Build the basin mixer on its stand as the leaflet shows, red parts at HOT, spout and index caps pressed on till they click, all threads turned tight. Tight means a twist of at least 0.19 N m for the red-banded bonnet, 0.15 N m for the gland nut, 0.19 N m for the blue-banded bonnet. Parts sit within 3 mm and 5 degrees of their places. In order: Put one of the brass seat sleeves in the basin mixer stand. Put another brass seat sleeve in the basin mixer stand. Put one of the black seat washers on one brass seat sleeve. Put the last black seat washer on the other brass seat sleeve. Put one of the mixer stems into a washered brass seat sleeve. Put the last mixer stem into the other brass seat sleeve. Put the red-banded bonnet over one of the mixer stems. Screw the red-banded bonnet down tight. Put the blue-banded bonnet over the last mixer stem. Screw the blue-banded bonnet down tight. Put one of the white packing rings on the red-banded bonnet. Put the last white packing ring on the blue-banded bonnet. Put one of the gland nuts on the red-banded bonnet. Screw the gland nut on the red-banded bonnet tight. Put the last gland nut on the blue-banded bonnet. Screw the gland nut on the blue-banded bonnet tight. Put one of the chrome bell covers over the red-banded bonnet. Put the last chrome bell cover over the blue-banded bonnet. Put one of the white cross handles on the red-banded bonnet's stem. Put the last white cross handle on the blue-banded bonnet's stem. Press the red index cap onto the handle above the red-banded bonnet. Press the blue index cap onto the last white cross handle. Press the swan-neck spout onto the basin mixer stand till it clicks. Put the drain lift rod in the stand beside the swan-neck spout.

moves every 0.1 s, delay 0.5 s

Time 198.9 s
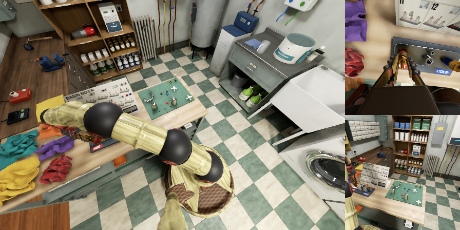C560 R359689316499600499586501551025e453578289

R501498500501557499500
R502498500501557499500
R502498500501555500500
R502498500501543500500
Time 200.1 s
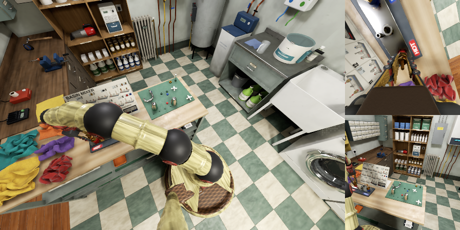C560 R359689316499600500500500400025e453578289

hold
hold
R501497499500500500500
R501498500500498500500
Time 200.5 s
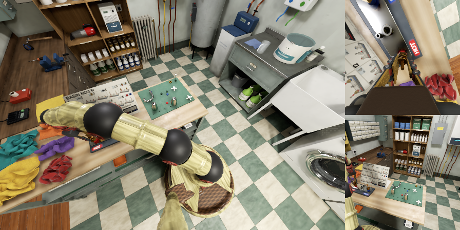C560 R359689316499600500499500400025e453578289

R501498500500486500500
R502498499500471500500
R502497499500457500500
R502498499500447500500
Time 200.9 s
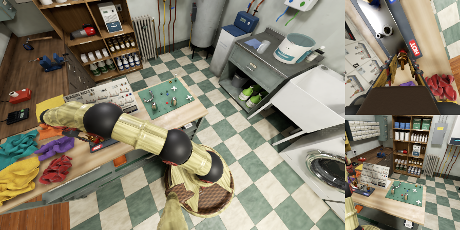C560 R359689316500600500500500400036e453578289

R501498500500443500500
R501498500499442500500
R501498499499442500500
R502498499500443500500
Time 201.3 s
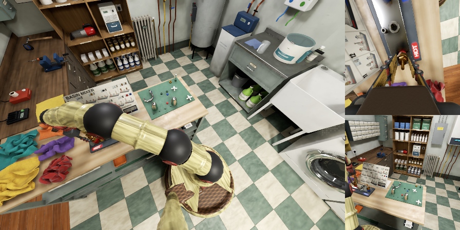C560 R359689316500600500530500405036e453578289

R502498499500443500500
R502498499500442500500
R502498500500442500500
R502498500500442500500
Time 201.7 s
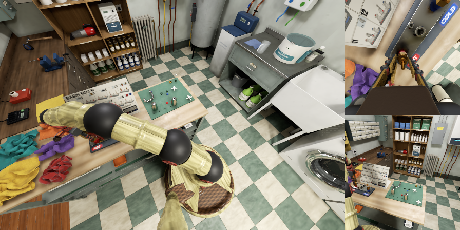C560 R359689316500600500592500460036e453578289

R501498499499443500500
R501498499499443500500
R501498499500442500500
R502498499500442500500
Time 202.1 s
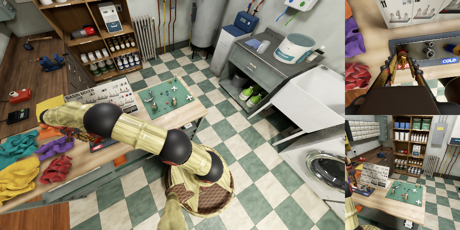C560 R359689316500600500589500545036e453578289

R502498499500442500500
R502498500500443500500
R502498500500443500500
R501498499499442500500
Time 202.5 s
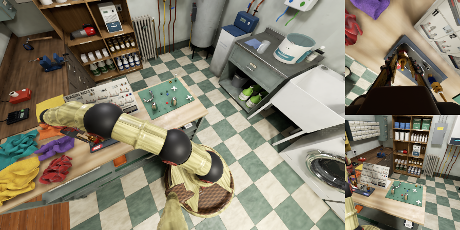C560 R359689316500600500523500597036e453579289

R501497499499442500500
R502498500500443501500
R502498500500443501500
R502498499500446500500
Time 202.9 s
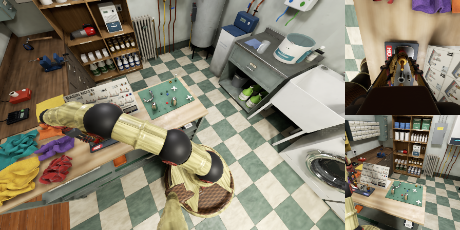C560 R359689316500600500440500580036e453579289

R501497499500457500500
R501498499500471500480
R502498499500486500500
R502498499500496500500
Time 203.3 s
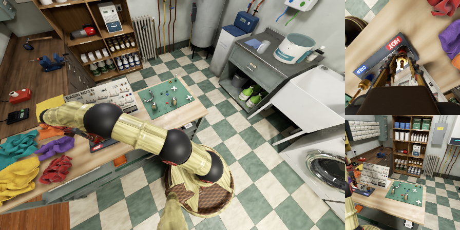C560 R359689316500600500400500506036e453578289

hold
hold
hold
hold
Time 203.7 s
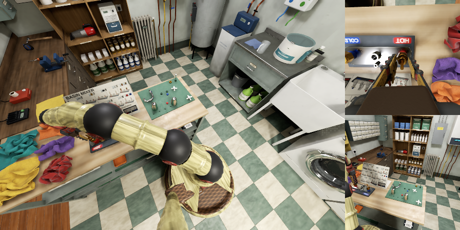C560 R359689316500600500413500451036e453579289

hold
R501498499500502500500
R501498499500514500500
R501498499500529501500
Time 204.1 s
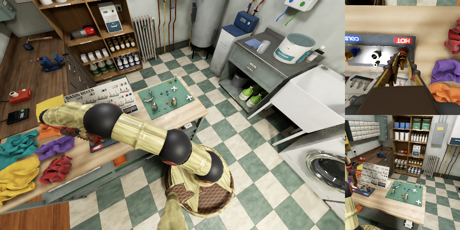C560 R359689316500600500413500450025e453579289

R501498499500543501500
R501498499500553500500
R501498499500557500500
R501498499501558500500
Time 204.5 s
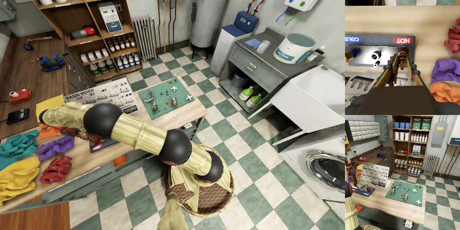C560 R359689316500600500411500454025e453579289

R501498499501558500500
R501498499501558500500
R501498499500558500500
R501498499501558500500
